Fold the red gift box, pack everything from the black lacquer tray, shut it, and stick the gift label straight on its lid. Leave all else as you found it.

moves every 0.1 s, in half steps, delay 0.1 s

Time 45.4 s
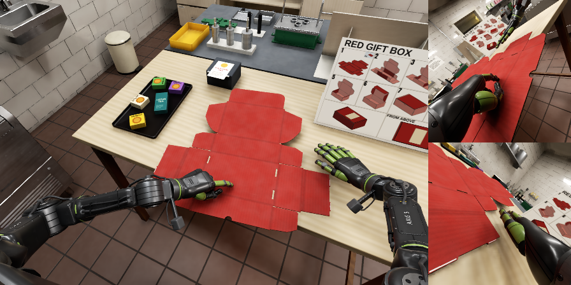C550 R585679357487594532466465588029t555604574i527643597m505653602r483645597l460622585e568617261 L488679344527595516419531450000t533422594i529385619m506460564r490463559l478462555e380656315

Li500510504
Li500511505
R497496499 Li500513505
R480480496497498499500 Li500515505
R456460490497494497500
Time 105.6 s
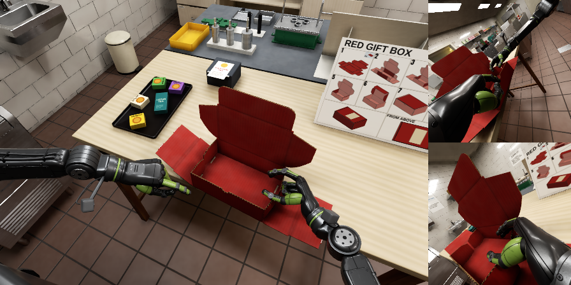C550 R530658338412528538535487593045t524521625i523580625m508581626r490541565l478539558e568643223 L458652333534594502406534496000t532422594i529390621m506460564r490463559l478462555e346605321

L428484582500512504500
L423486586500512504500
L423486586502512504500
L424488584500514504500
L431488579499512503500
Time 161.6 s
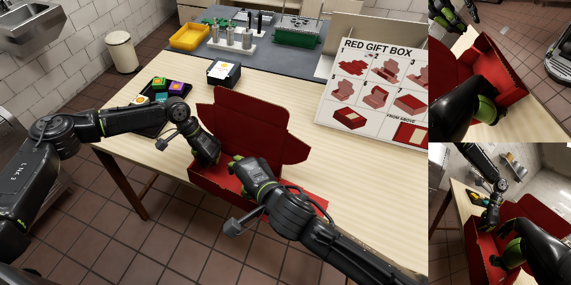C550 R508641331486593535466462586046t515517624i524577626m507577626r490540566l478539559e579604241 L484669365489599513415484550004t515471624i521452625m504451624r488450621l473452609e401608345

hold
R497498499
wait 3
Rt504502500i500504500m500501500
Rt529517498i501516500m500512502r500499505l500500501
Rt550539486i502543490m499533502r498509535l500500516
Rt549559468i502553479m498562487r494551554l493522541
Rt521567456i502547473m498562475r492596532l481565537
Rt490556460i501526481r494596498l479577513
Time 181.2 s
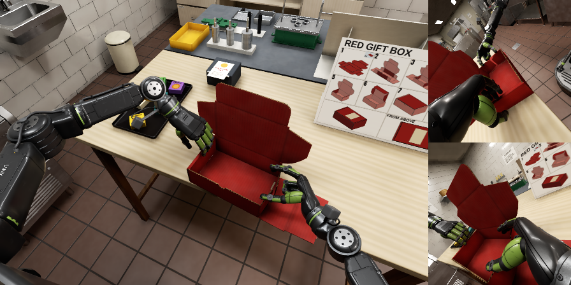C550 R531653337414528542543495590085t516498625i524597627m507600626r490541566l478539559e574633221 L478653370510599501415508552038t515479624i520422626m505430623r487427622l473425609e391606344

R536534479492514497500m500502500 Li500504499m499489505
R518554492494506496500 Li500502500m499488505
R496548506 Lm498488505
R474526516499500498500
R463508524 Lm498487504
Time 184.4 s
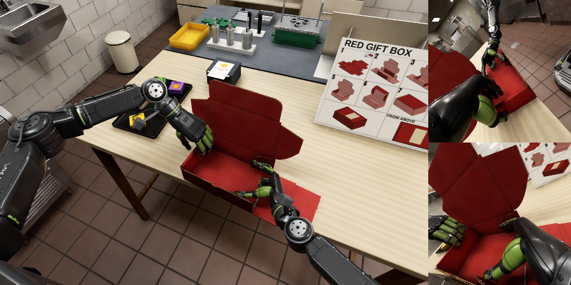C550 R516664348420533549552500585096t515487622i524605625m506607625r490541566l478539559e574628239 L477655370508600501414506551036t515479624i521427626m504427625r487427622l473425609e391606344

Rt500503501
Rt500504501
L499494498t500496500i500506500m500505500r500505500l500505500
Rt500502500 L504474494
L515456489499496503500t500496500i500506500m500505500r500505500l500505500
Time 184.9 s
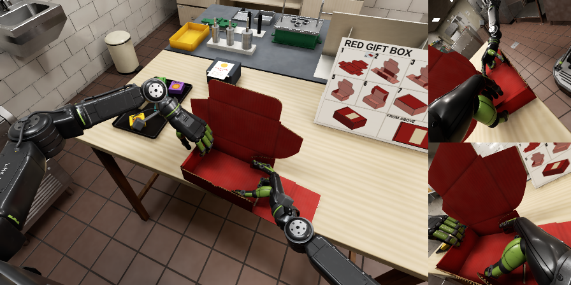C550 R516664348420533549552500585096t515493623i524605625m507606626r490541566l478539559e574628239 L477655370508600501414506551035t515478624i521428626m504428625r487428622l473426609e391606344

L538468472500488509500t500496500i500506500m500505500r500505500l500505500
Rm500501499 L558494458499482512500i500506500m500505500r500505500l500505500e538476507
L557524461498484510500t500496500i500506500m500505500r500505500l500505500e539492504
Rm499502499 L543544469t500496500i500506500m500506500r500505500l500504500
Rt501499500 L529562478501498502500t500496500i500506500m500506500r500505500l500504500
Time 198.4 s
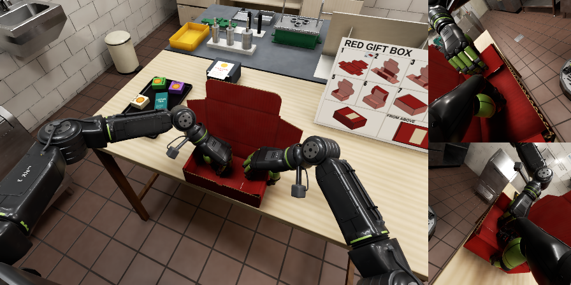C550 R524662346495600508408493539043t515516625i521574626m504573626r487573622l472575609e565623263 L495671359501600500409500540000t513455623i522453625m504453624r487449622l473447609e404611344

R497522497492500482500t500507499m499499500
R498518496492502484500t501508499e495488513
R498516496494500487500t501505500i500497500m500498500r500494500l500494500e496490511
R501514497497500493500t502508499i500495499m501497499
R501510497498500496500t501511498i500493499m501496499
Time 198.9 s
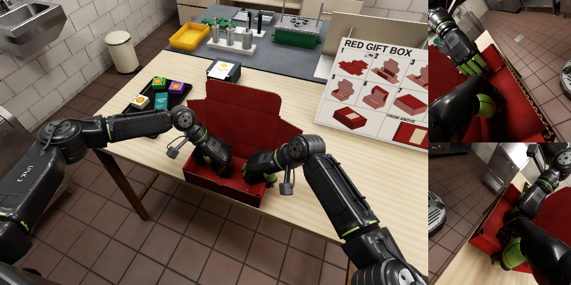C550 R525666345509600502409508540038t514519624i521571625m504572626r487570622l472572609e563621266 L495671359501600501409501540000t513455623i522453625m504453624r487449622l473447609e404611344

Rt501508498i500497499m500499499
Rt500506499i500498500m500499500r500498500l500498500
R497502499t500503500i500499500
Rt500502500i500500501m500500501
Rt500501500m500501500
Rt501508499i500497500m500499500
R499504498t502519496i500491498m500496499r500498499
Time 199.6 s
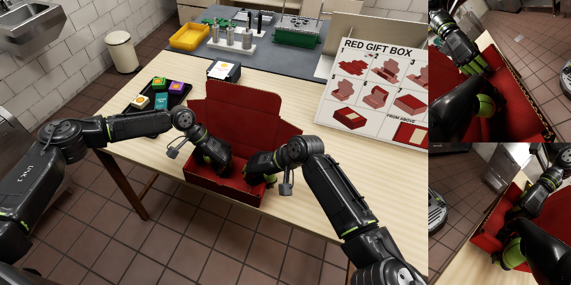C550 R525667345510599501409509540034t514520624i521569625m504570625r487566622l472567609e563621266 L495671359501600501409501540000t513455623i522453625m504453624r487449622l473447609e404611344

R501504497t503530491i499485495m500493497r500497499
R503504497t503531490i499485495m500493497r500496499
R499502498t503530490i499486496m500493498l500497500
R497502499i500486496r500497499 Li498514493
R499502498
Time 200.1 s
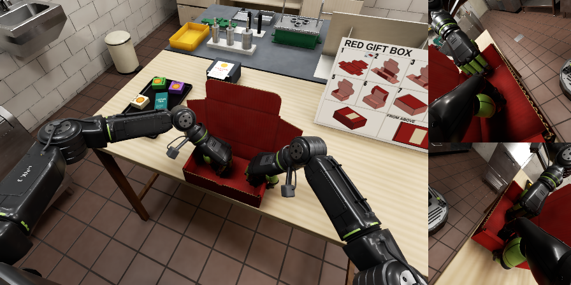C550 R526668344510599501409509540021t515528623i521563624m504564623r487563621l472567609e564621265 L495671359501600501409500540000t513455623i521453625m504453624r487449622l473447609e404611344

R501502497m500495499r501497499
R501502497
R501502497 Lm501506497
R501500497t503527490i499484495m500492498l500496500
hold
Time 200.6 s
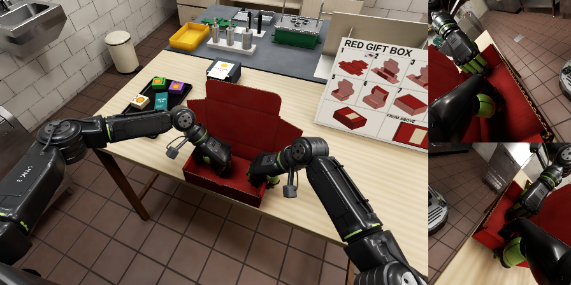C550 R527667344510599502409509540015t515532622i521562624m504562623r488561620l472564609e564621265 L494671359500600500409500541000t512455623i520453625m504452624r487449622l473447609e404611344

R498500496
Rt503524491i499485495m500493498l501497500
Rt503522491l500497500
Ri499487495l500497500
R494500501t503524490i499486495m501494498l500497500
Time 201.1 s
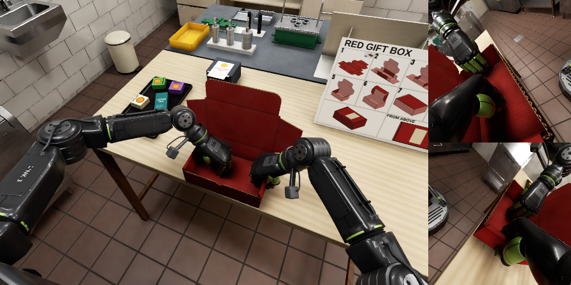C550 R528668343510599501409509540004t514537622i521556624m504556623r488560620l472558609e565621264 L494671359500600500409500541000t512455623i520453624m504452624r487449622l473447609e404611344

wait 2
R496500500t502514495i500493497m500497499
R497498499t500501500i500499500m499500500l500501500
Rt500498500i500502500m499502500r500502500l500503500
R499498498t500496500i500504500m500504500r500504500l500505500
R500492500501500502500t500491500i500511500m500511500r500510501l500513500
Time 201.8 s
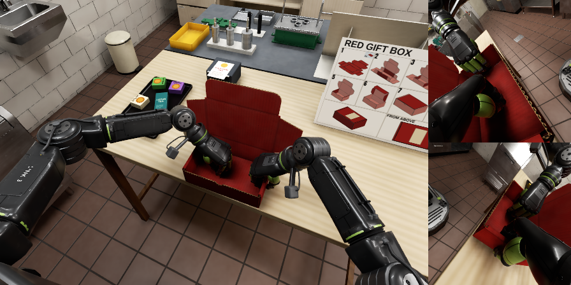C550 R528667343510599501409509540009t514533623i520557625m504557624r488561620l472558609e565621264 L494671359500600500409500541000t512455623i520453625m504452624r487449622l473447609e404611344

R501484502502500504500t501487500i501514500m500513501r500510501
R501480502502500504500t501490501i501512501m500511501r499508501l500510500
R503482501502500504500m500506501l500508500
R500488500r499502501
R500494500
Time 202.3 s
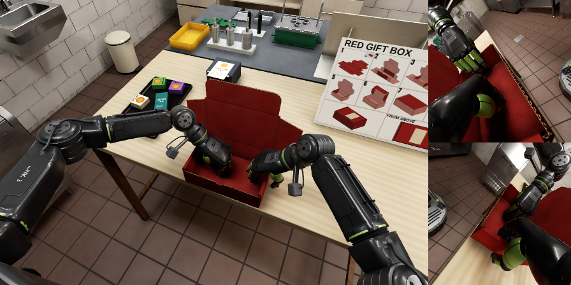C550 R528664344507600503408505540035t515521624i521572625m504571625r487572621l472573609e565620264 L494671359501600500409500541000t512455623i520453625m504452624r487449622l473447609e404611344

Rm500501501r500501500
hold
R498494501501500502500
R503470501503500507500
R510444502506500513500
R518434501507500515500
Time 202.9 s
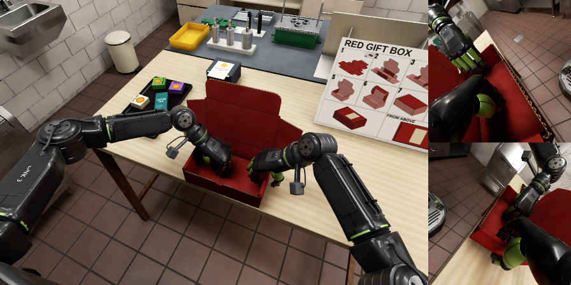C550 R528661344505600504408503540036t515521624i521572625m504572626r487573621l472575609e566619264 L494671359501600500409500541000t512455623i520453625m504452624r487449622l473447609e404611344

R522444496504500514500
R525476493
R524506489
R515524493500500500500e506502489
R504524498e502504495
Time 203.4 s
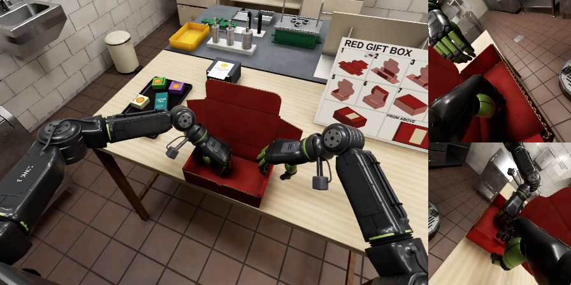C550 R534652343496600507408493539036t515521624i521572625m504572626r487573621l472575609e568618261 L494671359501600500409500541000t512455623i520453625m504452624r487449622l473447609e404611344

R497526499
R497534499i500501500
R500534500m500502501
R502532499i500503501
hold
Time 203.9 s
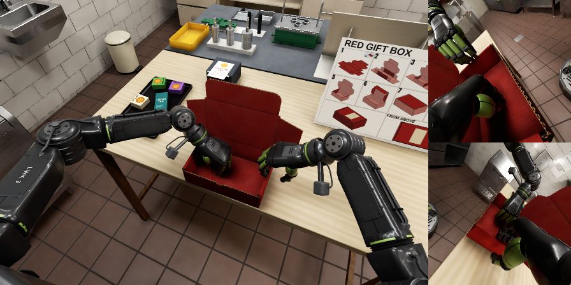C550 R534654343494599509408491539034t515521624i521570624m504570624r487573621l472575609e568619260 L494671359501600501409500540000t512455623i520452625m504452624r487449622l473447609e404611344

Ri500504502m500503503
Rm500504503
hold
R501526497t500493501i500512501m500512503r500507500l500506500
R503502497t500488500i500520500m500517503r500512500l501511500
R505474496i500522500m500520503
R510450489499506498500i500512499m501517501l500506500
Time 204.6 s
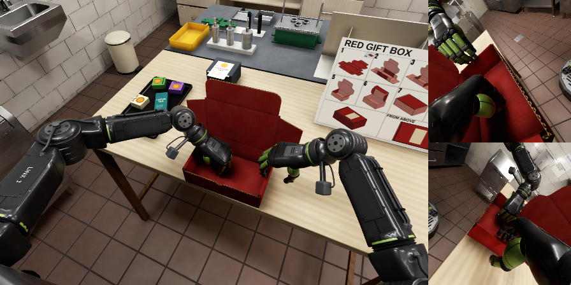C550 R535653343495600508408492539055t515514624i521584626m504582626r487581621l472583609e569618260 L494671359500600500409500541000t512455623i520453624m504452624r487449622l473447609e404611344

R524438471501516502500i500498500m500501499
R545448449502526504500i500493500m500495499
R557456434503534507500m500493499e544482405
R565462426502538510500 L492514497
R565462426502538510500 L492508497
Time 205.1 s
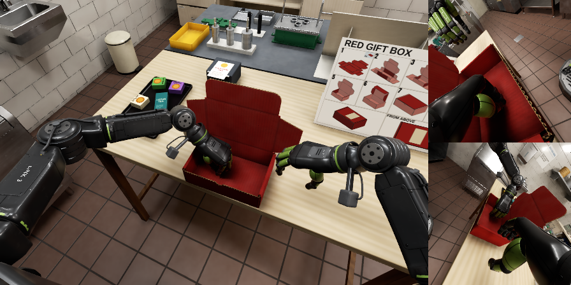C550 R545640331493599511419488558061t515509624i521585625m504585626r487585621l472587609e576613246 L494671359500600500409500541000t512455623i520453624m504452624r487449622l473447609e404611344

R563462427503538507500 L494506496
R560462426503538507500
R551464424503538507500
R540466424503540507500
R522470424503540505500
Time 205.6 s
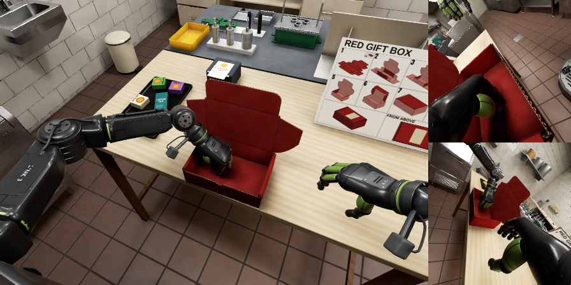C550 R561631311490598518447480582061t515509624i521585625m504585625r487585621l472587609e581607215 L494671359500600500409500541000t512455623i520452625m504452624r487449622l473447609e404611344

R505474425503538503500
R493478424504538500500
R489478424504538500500
R484478423503538501500e448450403
R484480428503536501500e444460411 Li499515492
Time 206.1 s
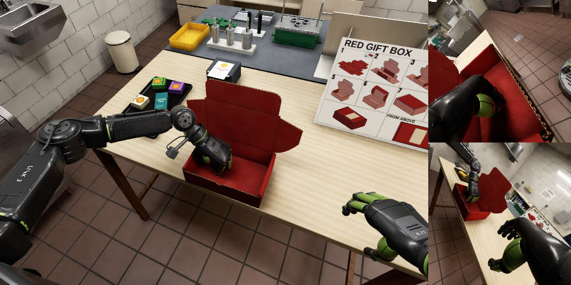C550 R562625291496597524481475595061t515509624i521585625m504585625r487585621l472587609e574594185 L494671359500600501409500541000t512455623i520452625m504452624r487449622l473447609e404611344

R491488456503522501500e461476445
Re485486483
L496506500
hold
hold
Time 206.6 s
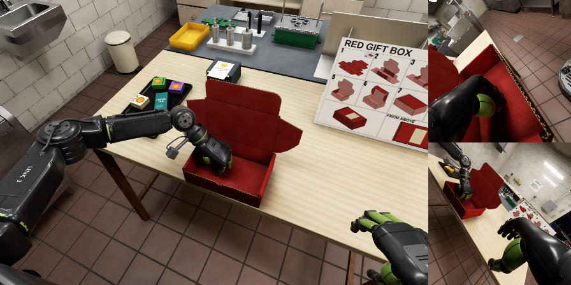C550 R561623283498597526494474596061t515509624i521585625m504585625r487585621l472587609e566587173 L494671358500600500409500541000t513454622i522452624m504452624r487449622l473447609e404611344

L495506498
L496506495i497515493 B501501500
L495506494 B502501500
L496506491 B504502500
L497506488i497514493 B504502500
L496506486 B505503500
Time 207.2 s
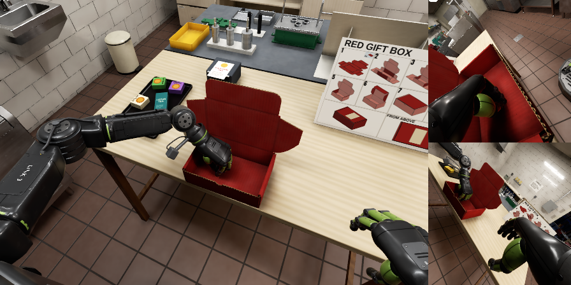C550 R561623284498597526494474596061t515509624i521585625m504585625r487585621l472587609e566587174 L494671359500600501409500541000t513453622i522453625m504452624r487449622l473447609e404611345

L495506485 B506504500
L497506484 B507504500
R496498502 L497506484 B507504500
L499506483 B508505500
L500506480 B508506500
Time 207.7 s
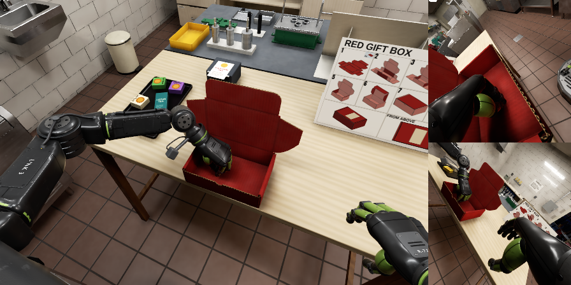C550 R560623288498597526494474596061t515509624i521585625m504585625r487585621l472587609e566587178 L494671358500600500409499541000t513453622i521453624m503452624r487449622l473447609e402611349

L499506478 B509506500
L498506477 B510506500
L499506474 B511506500
L501506473 B511507500
L500504471 B512507500
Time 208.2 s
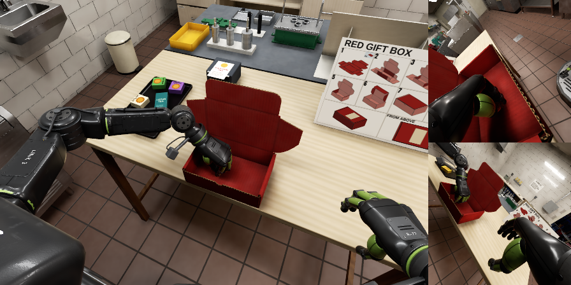C550 R559623294498597526494474596061t515509624i521585625m504585625r487585621l472587609e565587184 L494671358499600501409499541000t513453622i521453624m503452624r487449622l473447609e401611355

L501504469 B513508500
L501504469e503496501 B513508500
L501504469e503494501 B513508500
L502504466499502498500e503494501 B513508501
L502504466 B514509501
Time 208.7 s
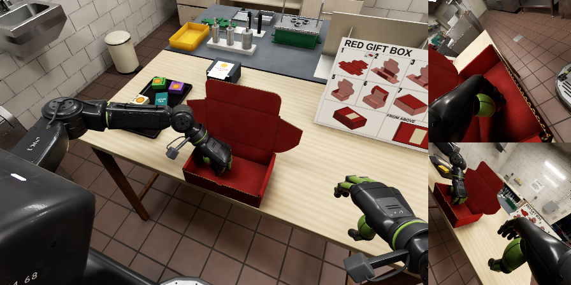C550 R558623302498597526494474596061t515509624i521585625m504585625r487585621l472587609e564587192 L494671358499600501409499541000t513453622i521453624m503452624r487449622l473447609e399609363

L502504466 B514509500
L501504464 B514509500
L501504464 B515509500
L501504464 B515509500
L501502464 B515509500
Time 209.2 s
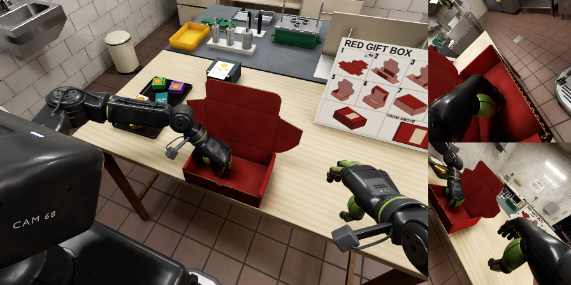C550 R557623311498597526494474596061t515509624i521585625m504585625r487585621l472587609e563587201 L494671358500600501409500541000t512453622i521453624m503452624r487449622l473447609e399608372

L503502463 B514509500
L503502463t506475487 B514509500
L501502464 B515509500
L500502462 B515509500
L501502464e513492500 B514509500
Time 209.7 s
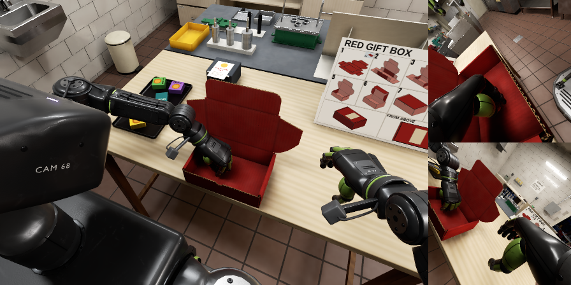C550 R556623320498597526494474596061t515509624i521585625m504585625r487585621l472587609e562587210 L494671359500600501409499541000t513453622i521453624m503451624r487449622l473447609e400607381

L501502464t505481491i498511495m501505498e513492500 B514509500
L501502464e515496500 B514509500
L500502467498500501500m501505497e511500499 B513508501
L502502471t507482492i503511495e511502499 B513508501
L502504471t507480491i503513495e511502499 B512508500
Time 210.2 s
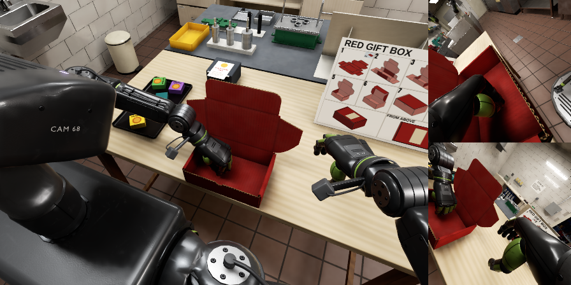C550 R555623329498597526494474596061t515509624i521585625m504585625r487585621l472587609e560587219 L494671358499600500409499541000t510454622i517450625m503450625r487449622l473447609e401606390

L499502470t507478489i501515493m501507496e511502499 B512507500
L497502470t506475486i498515492m501508496e511502499 B511507500
L498502472t505481490i496511494m501507497e511502499 B511507500
L499500474t505478488i496512494m502508497e511500499 B510507500
L498500477t506478488e513500499 B510506500
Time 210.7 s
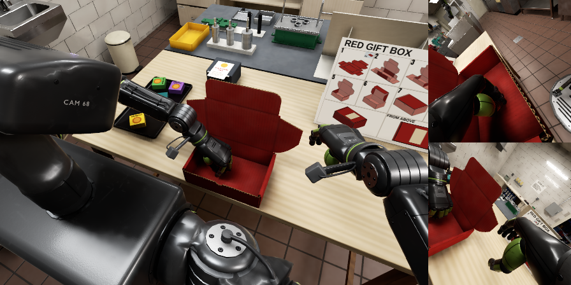C550 R554623337498597526494474596061t515509624i521585625m504585625r487585621l472587609e559587226 L494672359499600500409499541000t512450621i521453624m503450624r487449622l473447609e404606397

L499502478m502509496e513500499 B509505500
L499502478i498513493 B508505500
L500502480500502500500t505480489i498512494m500508496 B507504500
L498502481 B507504500
L498500486t506479488i498513494m501508496 B506504500
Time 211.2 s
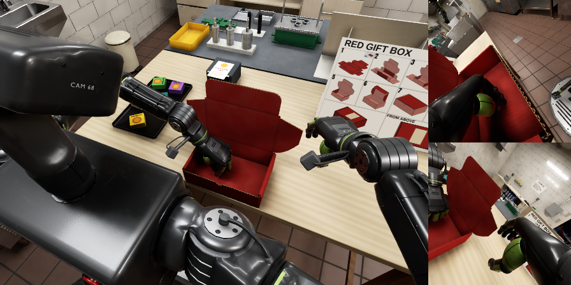C550 R553623342498597526494474596061t515509624i521585625m504585625r487585621l472587609e559587232 L494672359499600501409499541000t513450621i521454624m504450625r487449622l473447609e406606403

L499500489 B505503500
L498502490t507478488i500513493 B504502500
L498502490 B503502500
B502502500
L496500495t506479488i498512494
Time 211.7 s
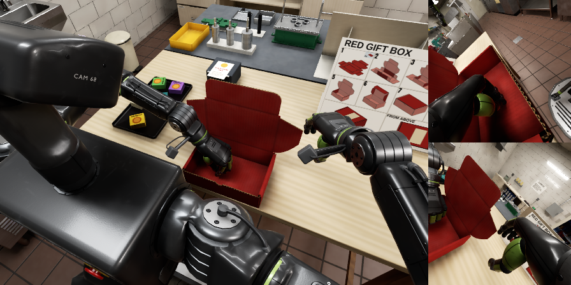C550 R553623345498597526494474596061t515509624i521585625m504585625r487585621l472587609e558587235 L494672359500600501409500541000t513450621i521454624m504450625r487449622l473447609e407607405

hold
hold
hold
L497504503500500500500
L498510510
L501512526
